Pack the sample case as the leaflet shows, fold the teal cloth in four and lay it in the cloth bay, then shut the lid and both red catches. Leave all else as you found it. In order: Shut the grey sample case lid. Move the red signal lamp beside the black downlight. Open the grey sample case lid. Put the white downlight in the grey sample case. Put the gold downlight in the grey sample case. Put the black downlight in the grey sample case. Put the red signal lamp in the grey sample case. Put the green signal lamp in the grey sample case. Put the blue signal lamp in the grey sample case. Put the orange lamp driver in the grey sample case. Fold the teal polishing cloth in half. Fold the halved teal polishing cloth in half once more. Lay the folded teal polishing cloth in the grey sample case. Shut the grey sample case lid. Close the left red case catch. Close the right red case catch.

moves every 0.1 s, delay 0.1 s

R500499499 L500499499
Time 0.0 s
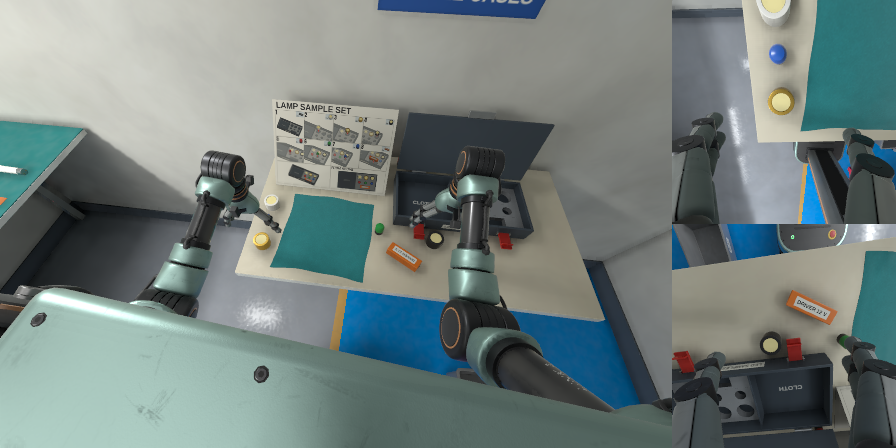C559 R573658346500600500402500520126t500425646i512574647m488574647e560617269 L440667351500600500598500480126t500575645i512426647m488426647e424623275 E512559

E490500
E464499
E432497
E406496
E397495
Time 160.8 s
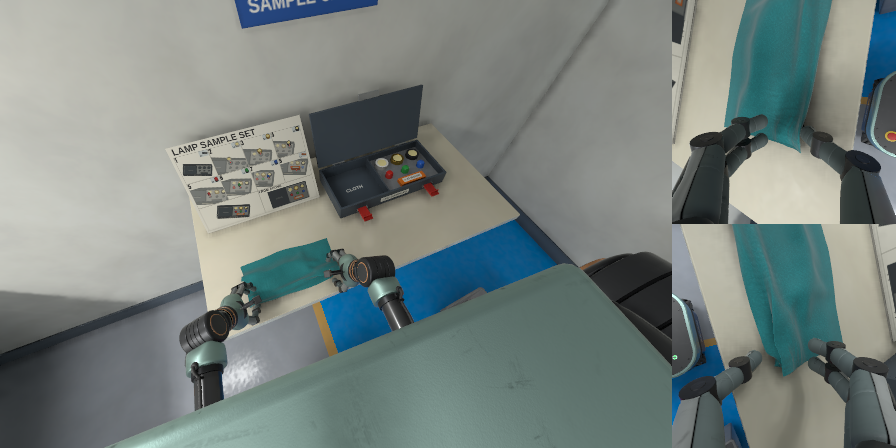C557 R500694333458583536485455588051t500467645i512534647m488535647e550628239 L440695310511583555545545423036t500527646i512474647m488474647e461628206 E480557

R506479487499496502500t500498501 L500481486500501497500
R505474489498489496500t500501500 L496478486497501499500
R504473493498482492500t500502500 L492477489493502502500
R503474498498478489500t500502500 L488478492489503504500
R506479501498475486500 L485478493487503506500
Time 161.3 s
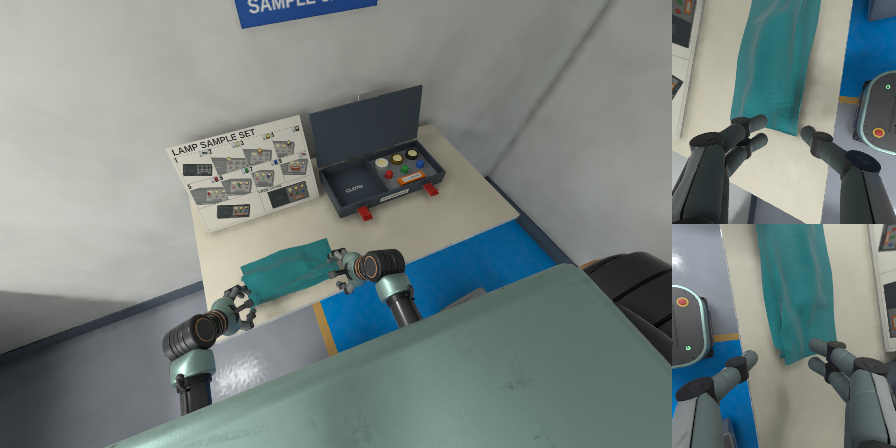C557 R502684328456586527471458586055t500462646i512535647m488535647e552627238 L439686305514585551544541420036t500527646i512474647m488474647e460627202 E480557

R511485504499475484500t500501500 L484478493487503506500
R517492506499475484500 L488482494490502504500
R522499507499475484500 L495491496495501502500
R526503508499475484500
R527504508499475485500
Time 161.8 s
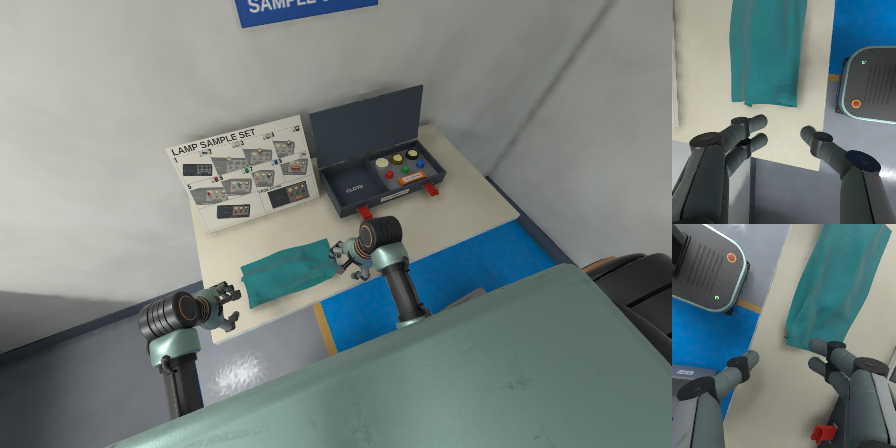C557 R509678329474596508426475562054t500464646i512535647m488535647e550630249 L432677301508594534538529412036t500527646i512474647m488474647e458629207 E480557

R526504509499475485500
R526504509499475484500
R519502506499481488500
R509501503499490494500
R503500500
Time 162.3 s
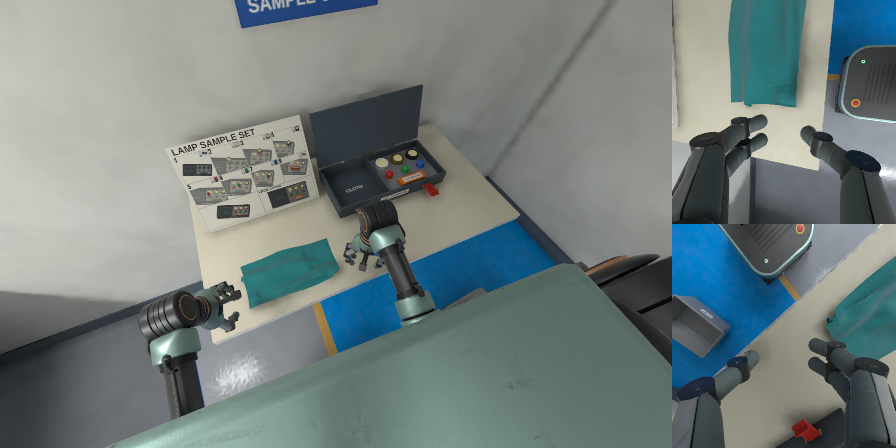C557 R523680334498600500403498524054t500464646i512535647m488535647e550630259 L432677300508594534538529412036t500527646i512474647m488474647e458629207 E480557

hold
hold
R500497499 L500497499
R499491499e499492500 L500491499e500492500
R499483499e499483500 L500483499e500483500
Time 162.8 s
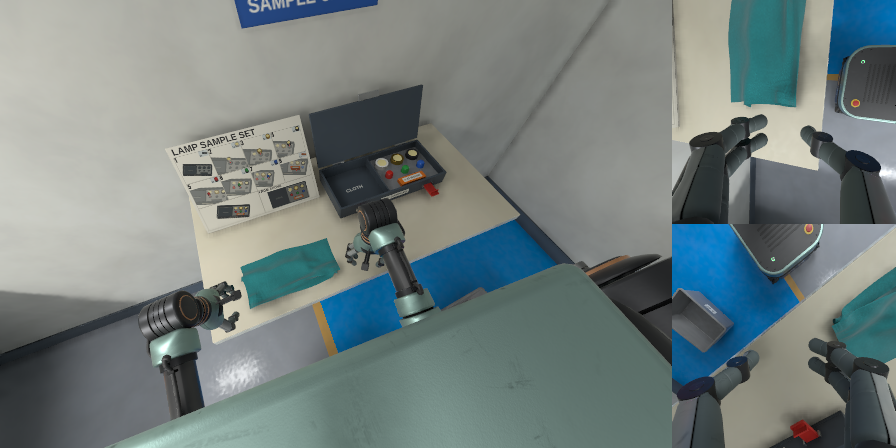C557 R524680334500600500402500522054t500464646i512535647m488535647e550630260 L432676300508594534538529412036t500527646i512474647m488474647e458629207 E480557

R500476499e499478500 L500476499e500478500
R501472499e500478501 L500473499e501478501
R501475499e500479501 L500475499e501479501
R500478499e499479500 L500477500e500479501
R500480499e499479500 L500479500e500479500
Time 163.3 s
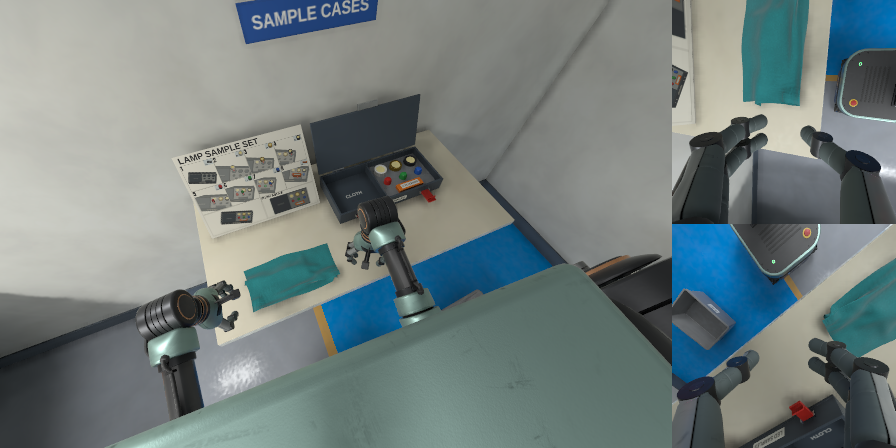C557 R524679334500600500402500522054t500464646i512535647m488535647e550630260 L432675300508594534538529412036t500527646i512474647m488474647e458629208 E480557

R500480499e500479500 L500481499e500479500
R500485499e500480500 L500486499e500480499
hold
hold
hold
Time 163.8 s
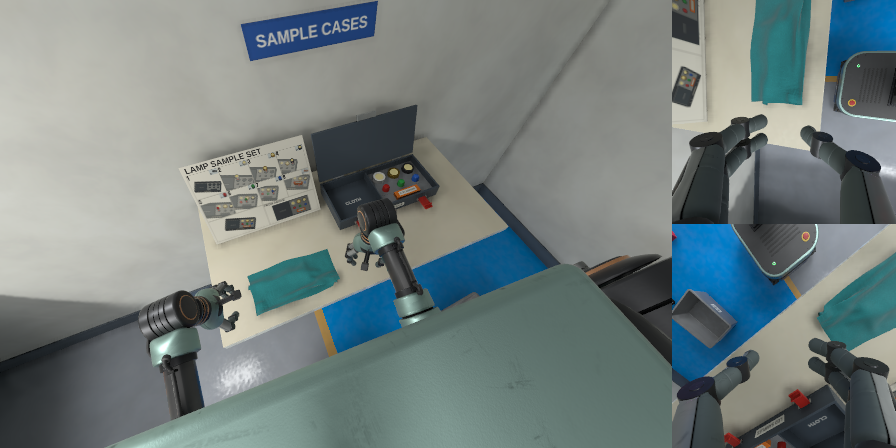C557 R524681334500600500402500522054t500464646i512535647m488535647e550630260 L432677301508594534538529412036t500527646i512474647m488474647e458629207 E480557

hold
hold
R491508498498510502500t500505500i500495500m500495500 L506515502497500497500t500503500i500497500m500497500
R482518497496521505500 L512533505494501494500
R478523497496525506500t500505500i500495500m500495500 L515542508493501492500
